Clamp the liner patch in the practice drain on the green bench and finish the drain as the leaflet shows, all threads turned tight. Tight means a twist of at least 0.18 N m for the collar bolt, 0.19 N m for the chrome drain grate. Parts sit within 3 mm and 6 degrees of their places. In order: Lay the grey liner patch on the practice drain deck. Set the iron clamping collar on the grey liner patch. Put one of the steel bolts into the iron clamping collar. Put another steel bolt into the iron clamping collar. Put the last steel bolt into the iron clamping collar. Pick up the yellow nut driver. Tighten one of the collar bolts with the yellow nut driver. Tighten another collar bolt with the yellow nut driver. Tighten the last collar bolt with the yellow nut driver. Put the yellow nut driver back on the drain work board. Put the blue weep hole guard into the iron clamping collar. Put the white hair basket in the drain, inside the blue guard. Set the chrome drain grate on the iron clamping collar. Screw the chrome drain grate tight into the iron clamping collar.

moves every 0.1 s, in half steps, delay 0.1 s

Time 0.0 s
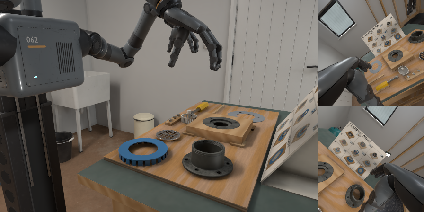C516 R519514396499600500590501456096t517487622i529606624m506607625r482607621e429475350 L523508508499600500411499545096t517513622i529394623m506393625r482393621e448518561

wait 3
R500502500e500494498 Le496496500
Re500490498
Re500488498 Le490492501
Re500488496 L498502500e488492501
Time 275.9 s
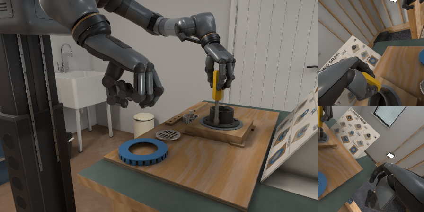C516 R486530351500600500597500475009t517529607i525564609m506544575r487540567e398434316 L545535432500600501467499594019t517472623i525437624m506434624r487460561e494474530

L500500504500594502500t502474491i499514496r500500497
L500500502500596502500t502475492i499513496m500513496
L500500502500602502500t502476492r500499498
L502500500502606500500t502477493i499512496m500512496r500499498
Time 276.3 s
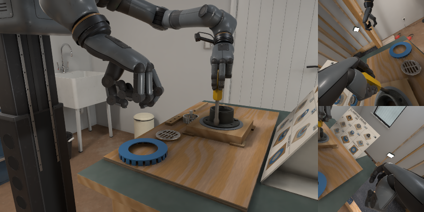C516 R486530351500600500597500475009t517529607i525564609m506544575r487540567e398434316 L545535432501600500536500593019t517472623i525438624m506434624r487459558e501473520

L502500500502610500500t502479493i499511496m500511495
L502500500502610502500t502480494i499510497m500510496r500499499
L502500500502610502500t502481494
L502498500502606500500r500499499
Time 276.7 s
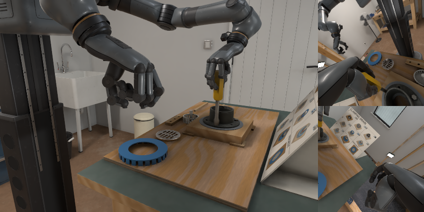C516 R486530351500600500597500475009t517529607i525564609m506544575r487540567e399434316 L546535433500600499592500539020t517472623i525438625m506434624r487458557e508473499

L502498500504570500500
L500498498504528500500
Lt502480494
hold
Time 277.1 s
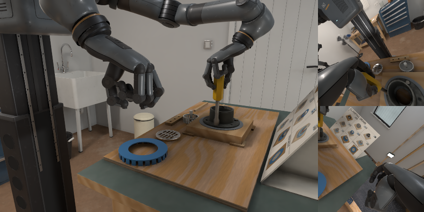C516 R486530351500600500597500475009t517529607i525564609m506544575r487540567e398434316 L546535432500600500600500509020t517472623i525438625m506434624r486457556e510472490

hold
hold
L498500500500498500500t501489497i500506498m500506498
L498500500500496500500t500499500i500501500m500501500
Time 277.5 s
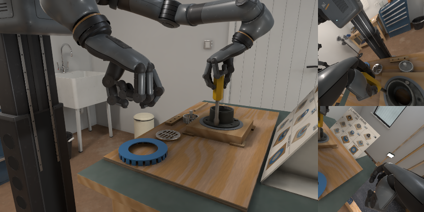C516 R486530351500600500597500475009t517529607i525564609m506544575r487540567e398434316 L546535432500600500600500509020t517472623i525438625m506434624r486458556e510472490

L500500502500492500500t500501500i500499500m500499500
L500500502500486500500t500501500i500498500m500498500
L498500502500472500500t500501500i500497500m500498500e498498526
L498500500498456500500t500502500i500497500m500497500
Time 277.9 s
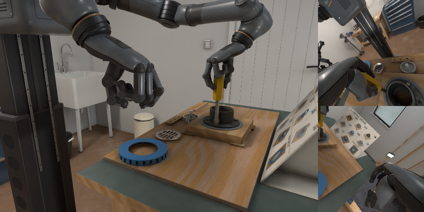C516 R486530351500600500597500475009t517529607i525564609m506544575r487540567e399434316 L546535432500600501598500521025t516475623i525435625m506432625r486458556e509472493

L498500500498430500500t500504500i501493500m500495500r500501503
L496500500498408500500m500497500r500502506
L496500502498396500500t501502500r500502508e468506604
L496498500498392500500r500501506
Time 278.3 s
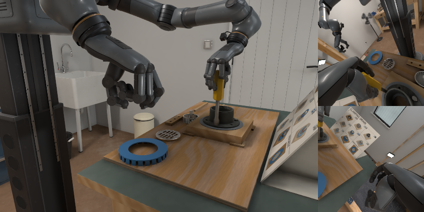C516 R486530351500600500597500475009t517529607i525564609m506544575r487540567e399434316 L545535432500600501574499567033t516478623i526429625m506428625r487459560e507474504

L496498498498392500500r500500504
L496500496498394500500r500500503
L498502496498398500500
L498500496498404500500e460522546
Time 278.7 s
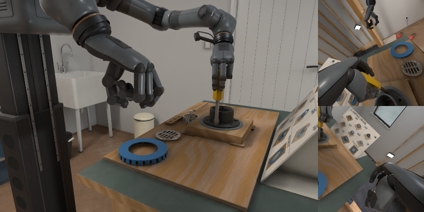C516 R486530351500600500597500475009t517529607i525564609m506544575r487540567e399433316 L545535432500600501496499600034t517479623i526428625m506428625r487460566e497472527

L498498496496404498500e452564524
L500498496496400498500
L504498498498396498500t500499500e461578484
L504498496498394498500
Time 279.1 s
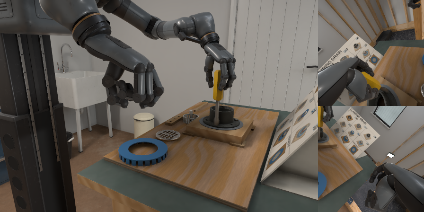C516 R486530351500600500597500475009t517529607i525564609m506544575r487540567e399434316 L545535431499600500438499579034t517479623i526428625m506428625r487460567e490482530

L504500496500392498500
L504500496500392498500
L504498498500392498500
L504500498500394500500
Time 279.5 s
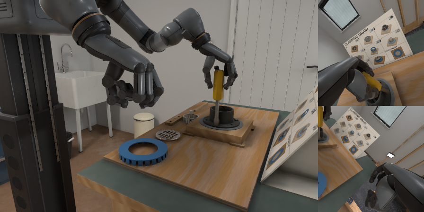C516 R486530351500600500597500475009t517529607i525564609m506544575r487540567e399434316 L545535431500600499400500503033t517478623i526428625m506428625r487460567e485500514

L500500498502420500500e506526418
L498500500502462498500
hold
hold
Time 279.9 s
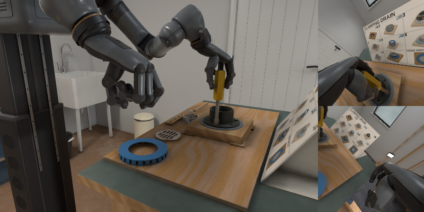C516 R486530350500600500597500475009t517529607i525564609m506544575r487540567e399434316 L546535430501600499406500467033t517478623i526428625m506428625r487460567e486504503

L500498502
hold
hold
L500500498502502500500t500496500i500505500m500505500
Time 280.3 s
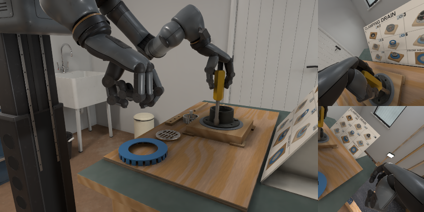C516 R486530351500600500597500475009t517529607i525564609m506544575r487540567e399434316 L546535431501600500406500467033t517478623i526428625m506428625r487460567e486504503

L500500500500506500500
L500500502500514500500t500496500i499505500m500505500
L500500502500528500500t500496500i499506500m500506500
L498500500500560500500t499500500i500501500m500501500
